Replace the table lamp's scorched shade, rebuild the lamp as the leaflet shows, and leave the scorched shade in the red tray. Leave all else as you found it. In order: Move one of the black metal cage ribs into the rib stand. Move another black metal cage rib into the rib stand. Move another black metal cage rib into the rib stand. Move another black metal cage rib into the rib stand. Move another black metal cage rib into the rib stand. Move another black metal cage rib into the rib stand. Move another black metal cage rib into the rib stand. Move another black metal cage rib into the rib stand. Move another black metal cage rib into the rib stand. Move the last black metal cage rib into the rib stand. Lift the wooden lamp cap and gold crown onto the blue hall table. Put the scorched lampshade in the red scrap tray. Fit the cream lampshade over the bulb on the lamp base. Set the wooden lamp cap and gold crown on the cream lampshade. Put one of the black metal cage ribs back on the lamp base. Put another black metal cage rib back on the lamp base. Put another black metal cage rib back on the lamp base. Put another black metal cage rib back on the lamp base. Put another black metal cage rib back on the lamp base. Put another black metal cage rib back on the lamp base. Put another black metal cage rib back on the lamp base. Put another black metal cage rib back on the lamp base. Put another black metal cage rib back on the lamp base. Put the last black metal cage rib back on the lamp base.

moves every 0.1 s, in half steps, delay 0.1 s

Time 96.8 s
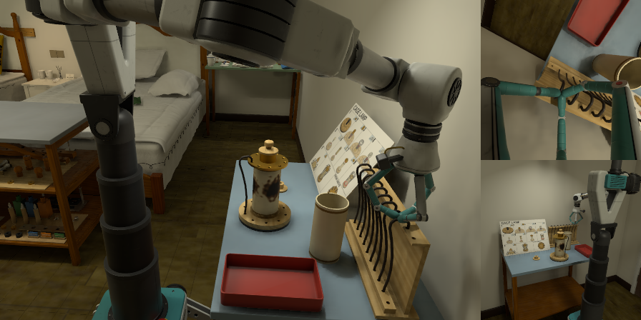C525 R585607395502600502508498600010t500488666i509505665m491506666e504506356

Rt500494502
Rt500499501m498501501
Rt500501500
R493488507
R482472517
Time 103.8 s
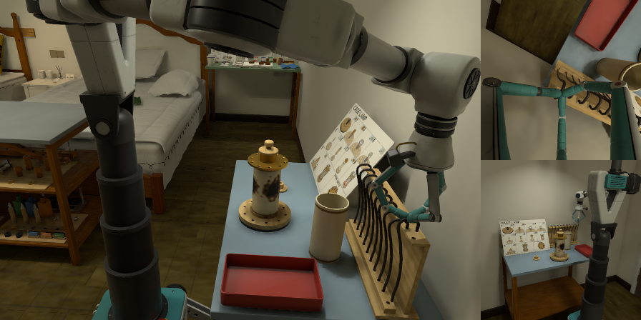C525 R585602386501600502507498600000t500494663i504505666m496505665e501503353

hold
R499498501503500503500
R499500501506498503500
hold
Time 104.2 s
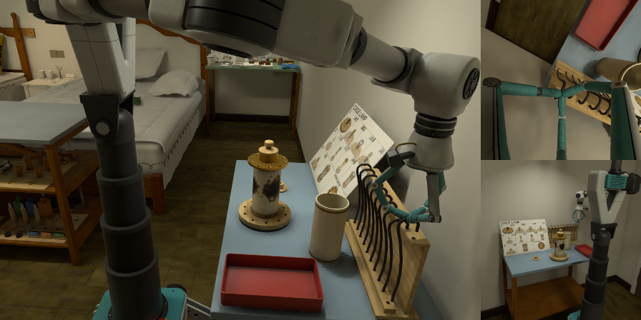C525 R585602386500600503507497600000t500494663i504505666m496505665e501504353

R497502503
R497504503501500501500
R497508503
R499512501
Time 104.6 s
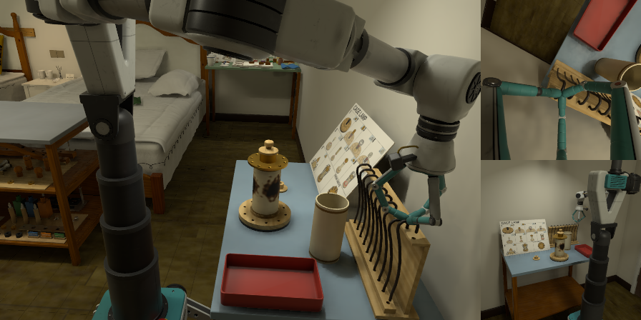C525 R585603387500600505507495600000t500494663i504505666m496505665e502504353

R499514501
R496516502
R497516503
hold
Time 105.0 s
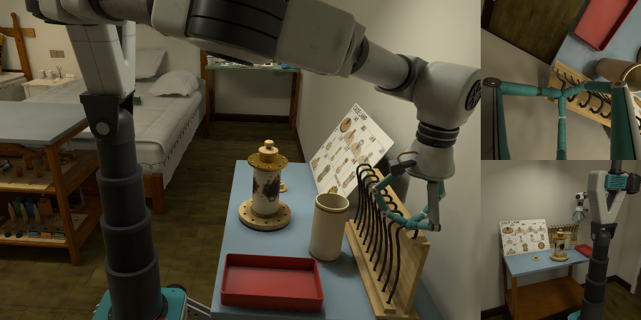C525 R585606386499600505507495600000t500494663i504505666m496505665e502506354

R497504503
hold
hold
Rt500516490i481486484m520486484
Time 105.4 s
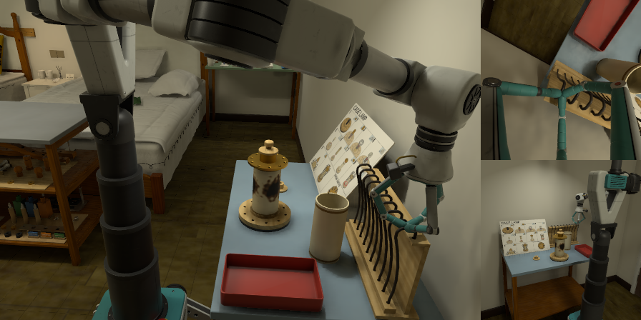C525 R585607387499600505507495600000t500494663i504505666m496505665e502507354

Rt500506496i492492492m508493492
Rt500493503i506500500m495501500
Rt500489504i511504502m489504502
Rt500488505i511504502
Rt500493502
